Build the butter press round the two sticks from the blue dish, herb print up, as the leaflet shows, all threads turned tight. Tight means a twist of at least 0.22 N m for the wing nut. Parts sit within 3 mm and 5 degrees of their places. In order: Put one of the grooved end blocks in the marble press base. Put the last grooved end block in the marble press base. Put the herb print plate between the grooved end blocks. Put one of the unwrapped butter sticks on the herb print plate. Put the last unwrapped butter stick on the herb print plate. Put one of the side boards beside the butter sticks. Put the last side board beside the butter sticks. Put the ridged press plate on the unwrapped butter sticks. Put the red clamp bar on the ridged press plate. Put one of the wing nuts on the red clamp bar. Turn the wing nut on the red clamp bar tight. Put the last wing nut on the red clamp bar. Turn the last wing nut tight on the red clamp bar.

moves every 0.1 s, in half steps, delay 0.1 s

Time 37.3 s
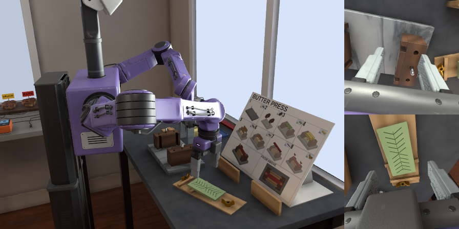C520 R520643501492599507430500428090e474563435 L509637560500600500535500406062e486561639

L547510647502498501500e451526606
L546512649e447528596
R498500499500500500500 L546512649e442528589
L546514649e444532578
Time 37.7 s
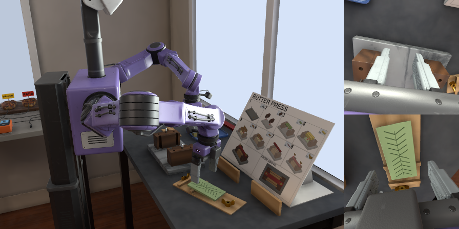C520 R520647502492599507432500427090e475564436 L517638585500600500536500407042e477565657

R500500500 L547514647502498501500e444532569
L547514647e448532560
L547514647
L547512647
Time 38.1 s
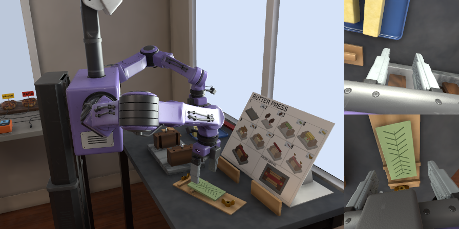C520 R520647501492599507432500426090e475564436 L525640610500600500537500407042e468570669

L545512646500498500500
L540514631
L535516612
L523526574e492522509
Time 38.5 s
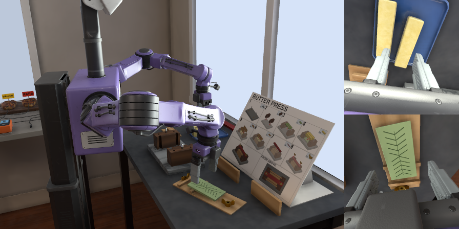C520 R520647501492599507432500427090e475564436 L533642634499600500538500407042e461574676

L513534540e496526507
L505530515e501518503
hold
hold
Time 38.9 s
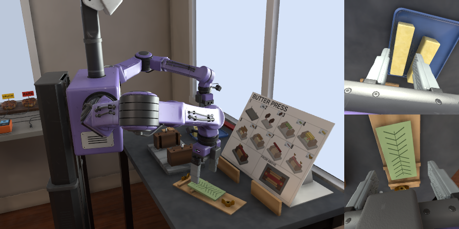C520 R520647501492599507432500427090e475564436 L536647644499600500538500407042e460578677

hold
hold
R501518503500500500491
R501536503500500500488
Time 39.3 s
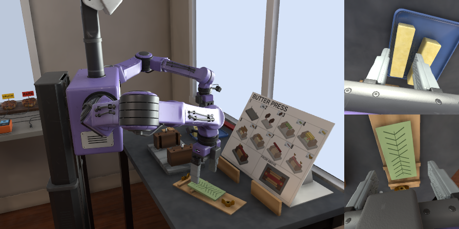C520 R520647501492599507432500427090e475564436 L536647644500600500538500407042e460578677

R501550503
R501552503 L500500500
R499548502
R499540502
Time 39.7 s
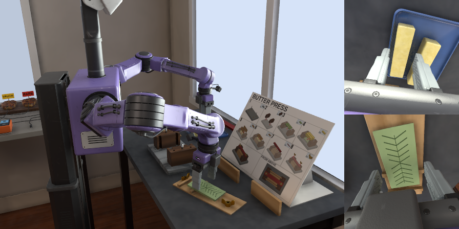C520 R520655502492599507432500426078e478565437 L536647644500600500538500407042e460578677

R500526500
hold
hold
hold
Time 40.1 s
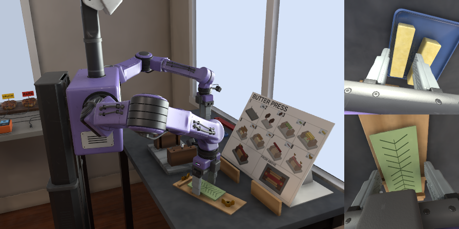C520 R520660502492599507432500426078e480567438 L536647644500600500538500407042e460578677

hold
R500500500500500500482
hold
hold
hold
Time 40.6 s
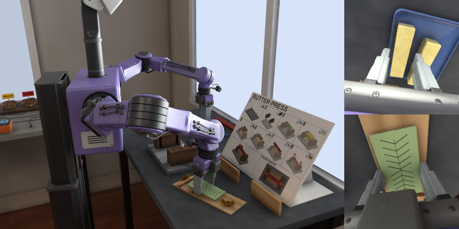C520 R520660502492599507432500427063e480567438 L536647644500600500538500407042e460578677

R498488499500500500495
R498466499
R499434502
R498402503
R493382519500502500500
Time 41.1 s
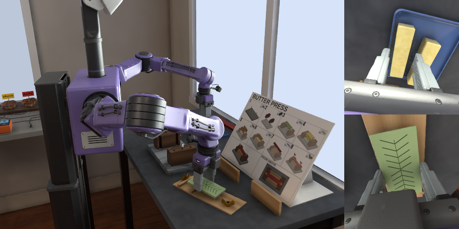C520 R520655502492599507432500427063e478566437 L536647644500600500538500407042e460578677

R482380545497508501500
R473400577496514500500
R461434607496520500500
R454464627497522498500
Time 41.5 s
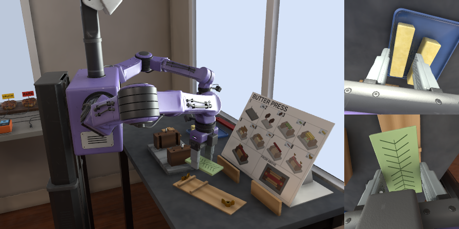C520 R518636508493600506429500429063e475558438 L536647644500600500538500407042e460578677

R451484636497524498500
R449490640497526498500
R449494640497526498500
R448494641498526496500
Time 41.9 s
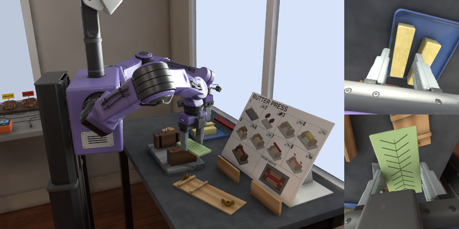C520 R510631530495600503420498440063e485550453 L536647644500600500538500407042e460578677

R448494641498526496500
R448496641498526496500
R448496641498526496500
R454512627499524497500e517492631
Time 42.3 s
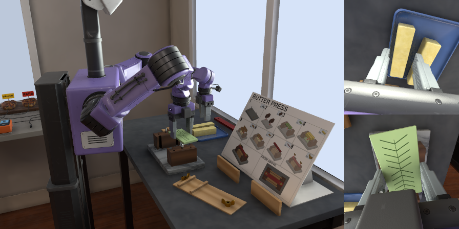C520 R502630553498600501412498453063e494544475 L536647644500600500538500407042e460578677

R464538599499518497500e515508611
R475558564501512498500e515520579
R488562532e517524550
R497550512
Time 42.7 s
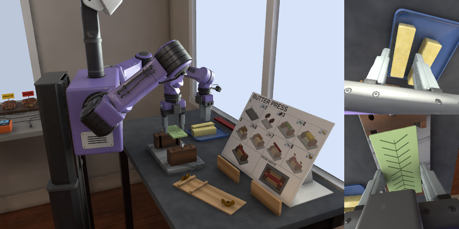C520 R495634571500600499407499463063e497544495 L536648644500600500538500407042e460578677

R501530503
hold
hold
hold
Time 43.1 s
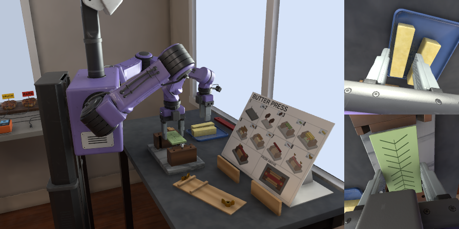C520 R494641573500600500407500464063e498547498 L536647644500600500538500407042e460578677

hold
R499506497
R498514499
R498526499
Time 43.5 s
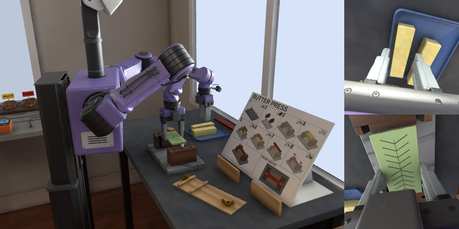C520 R494641573500600500407500464063e498547498 L536647644500600500538500407042e460578677

R500536500
R500548500
R500556500
R500556500
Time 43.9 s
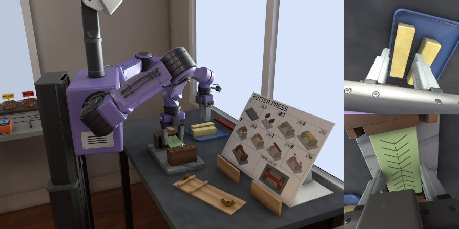C520 R494648573500600500407499464063e500550500 L536647644500600500538500407042e460578677

R500550500
R500540500
R498528499
hold
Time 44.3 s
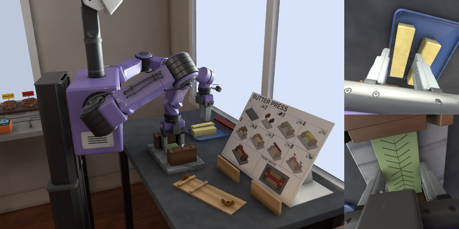C520 R494656573500600500407500464063e502554503 L536647644500600500538500407042e460578677

hold
hold
R500500500
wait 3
R500500500500500500513 L495518497
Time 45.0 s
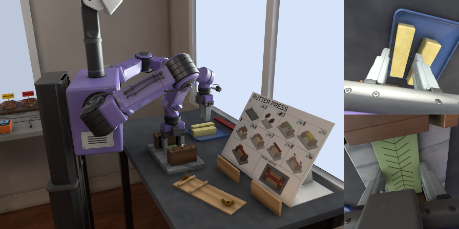C520 R494658573500600500407500464063e502555504 L536647644500600500538500407042e460578677

L489536496
L489550496
R500496500 L492550498
R500480500 L497548498
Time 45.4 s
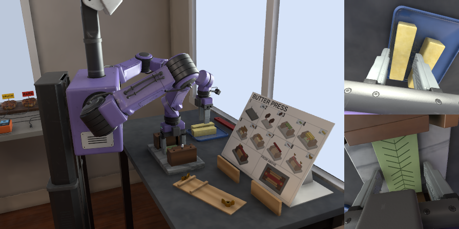C520 R494658573500600500407500464076e502555504 L534652643500600500538500407042e460579677

R498458499 L498542499
R498434499 L498528499501500498500
R499418497
R500422500
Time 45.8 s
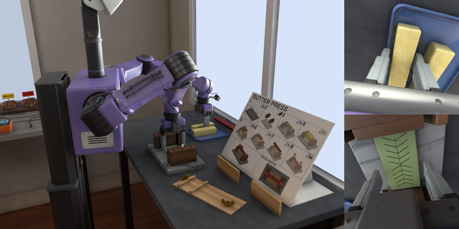C520 R494652573500600500407500464076e501552502 L534659643500600500538500407042e461582677

R500438500
R500464500
Re491486499
hold
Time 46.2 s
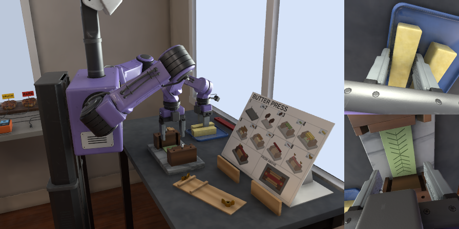C520 R494641573500600500407500464076e499548498 L534660643500600501538500407042e461582677

hold
hold
hold
R501476498500500500497 L500500500500500500497
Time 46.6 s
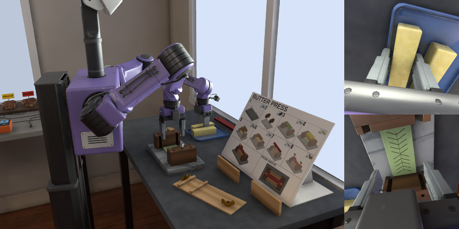C520 R494640573500600500407500464076e498547498 L534660643500600501538500407042e461582677

R506452494500500500496
R525434471 L500500500500500500497
R547436442500500500497
R572458410 L501498498500500500497
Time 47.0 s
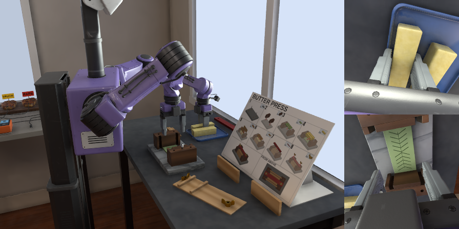C520 R496634571500600500407500464072e497544495 L534660643500600500538500407036e461582677

R588484392500500500497
R596502383 L501500498500500500497
R598510379498498499497 L500500500
R598512379
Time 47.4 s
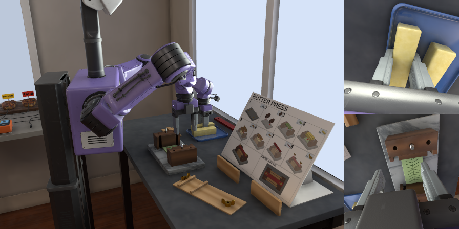C520 R509629555500600501407500464066e494544478 L534660643500600500538500407031e461582677

R598512379498498499497
R600512380
R601512379498498499497 L500496500
R601512379e482520452 L498478499
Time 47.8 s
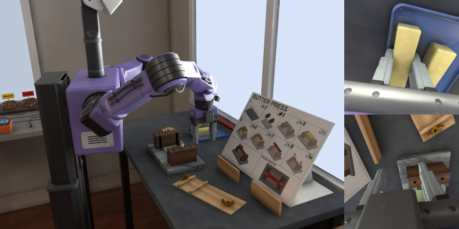C520 R526631535500600501407500463060e491548463 L534660643500600500538500407031e461582677

R599512378498498499497e486520461 L496454495500498500500
R599512378 L486426477500486500500
R599510378498498499497 L472410453500472500500
R599512378 L454418421500454500500e492460498
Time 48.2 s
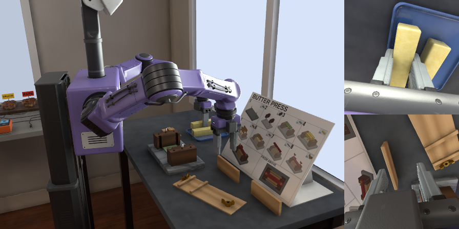C520 R543632515500600501407500462054e489552455 L533654642500600500540500408031e459579678

R598512379498498499497 L438438397499440502500
R590514389 L427456381499430502500
R577518406498500499497 L422464377501426503500
R552528436 L422466374501424503500e522448471
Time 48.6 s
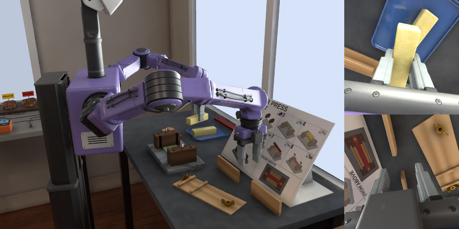C520 R559634495500600501408500461048e490557453 L524642627501600500566500425031e458572677

R529536464498500499497 L420466373499422502500
R511530486 L420466373499422502500
R505518496498500499497 L420466373499422502500
L420468373499424502500e533426429
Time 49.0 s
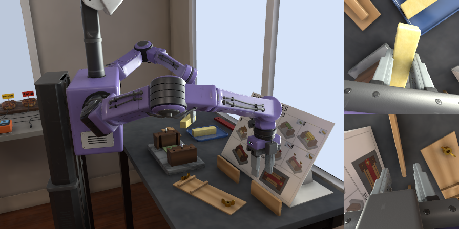C520 R566639487500600500408500461042e492560454 L512636606500600500592500461031e462563671

R500500500500500500497 L420468373499424502500e531422418
L422468374499424502500e525422408
L423474379500426500500e519422399
L435502398500438500500
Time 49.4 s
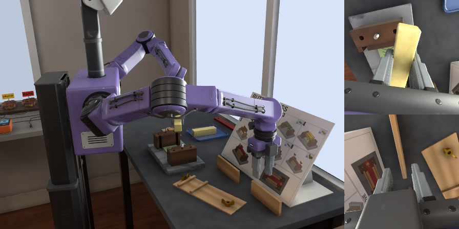C520 R566640487500600500408500461036e493561454 L499631585500600500600500504031e468549658

L450534424499454502500
L471552455497472501500
L486554480
L496538495
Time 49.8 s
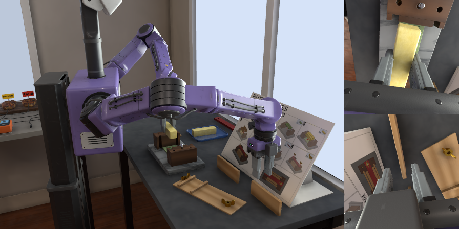C520 R566640487500600500408500461036e493561454 L490634570500600501594500534031e471542643

L498520499
L498506499
hold
hold
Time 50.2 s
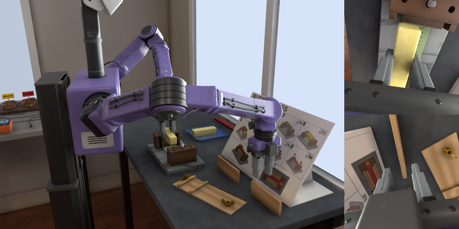C520 R566640487500600500408500461036e493561454 L489639570500600500593500536031e473543641

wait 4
R499500502
hold
hold
L500504500
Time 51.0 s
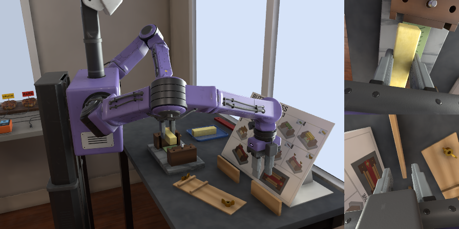C520 R566640487500600500408500461036e493561454 L489639569500600500593500536031e473543641

L502508501
L502510501
L502510501
L500512500
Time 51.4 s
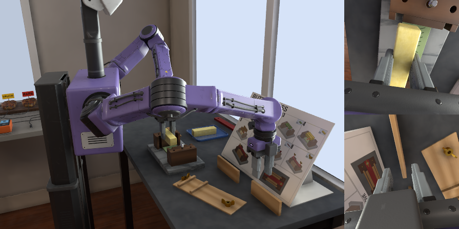C520 R566640487500600500408500461036e493561454 L489640569500600500593500536031e474543641

L498512499
hold
hold
L500500500
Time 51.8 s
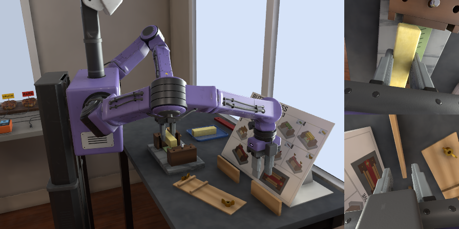C520 R566640487500600500408500461036e493561454 L489642569500600500593500536031e475544640

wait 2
L500520500e514514497
L500540500e521522492
L500554500
L499554502
